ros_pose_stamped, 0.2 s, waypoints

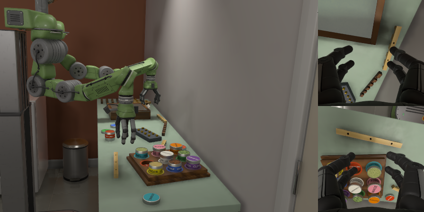R 411 -460 123, 0 0 -100, -16 99 0, 65, tips 19 -40 146, 18 41 147, -18 40 147, -18 -40 146. L 661 278 124, 0 0 -100, 98 19 0, 78, tips 19 47 146, 18 -47 147, -18 -47 146, -18 47 147. Base. Camera 271 -1630 515, 23 95 -21, 97 -22 4
right_pose: {position: {x: 0.4109, y: -0.4603, z: 0.1234}, orientation: {x: -0.082, y: 0.997, z: -0.001, w: 0.001}}
right_gripper: {position: 0.0650}
right_thumb: {thumb_x: 0.0189, thumb_y: -0.0405, thumb_z: 0.1464}
right_index: {index_x: 0.0184, index_y: 0.0405, index_z: 0.1468}
right_middle: {middle_x: -0.0184, middle_y: 0.0401, middle_z: 0.1467}
right_ring: {ring_x: -0.0184, ring_y: -0.0403, ring_z: 0.1463}
left_pose: {position: {x: 0.6612, y: 0.2776, z: 0.1238}, orientation: {x: -0.638, y: -0.770, z: 0.001, w: 0.001}}
left_gripper: {position: 0.0776}
left_thumb: {thumb_x: 0.0186, thumb_y: 0.0469, thumb_z: 0.1464}
left_index: {index_x: 0.0184, index_y: -0.0466, index_z: 0.1469}
left_middle: {middle_x: -0.0184, middle_y: -0.0469, middle_z: 0.1463}
left_ring: {ring_x: -0.0184, ring_y: 0.0468, ring_z: 0.1465}
base: {forward: 0.0000, left: 0.0000, turn_left: 0.000}

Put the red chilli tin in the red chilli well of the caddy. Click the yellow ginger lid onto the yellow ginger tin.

right_pose: {position: {x: 0.4114, y: -0.4610, z: 0.1229}, orientation: {x: -0.086, y: 0.996, z: 0.000, w: -0.004}}
right_gripper: {position: 0.0655}
right_thumb: {thumb_x: 0.0189, thumb_y: -0.0402, thumb_z: 0.1464}
right_index: {index_x: 0.0184, index_y: 0.0413, index_z: 0.1467}
right_ring: {ring_x: -0.0184, ring_y: -0.0406, ring_z: 0.1463}
left_pose: {position: {x: 0.6617, y: 0.2769, z: 0.1237}, orientation: {x: -0.636, y: -0.771, z: 0.000, w: 0.000}}
left_thumb: {thumb_x: 0.0186, thumb_y: 0.0472, thumb_z: 0.1464}
left_index: {index_x: 0.0184, index_y: -0.0469, index_z: 0.1469}
left_middle: {middle_x: -0.0184, middle_y: -0.0472, middle_z: 0.1463}
left_ring: {ring_x: -0.0184, ring_y: 0.0471, ring_z: 0.1465}
base: {forward: -0.0162, left: 0.1188, turn_left: 0.000}
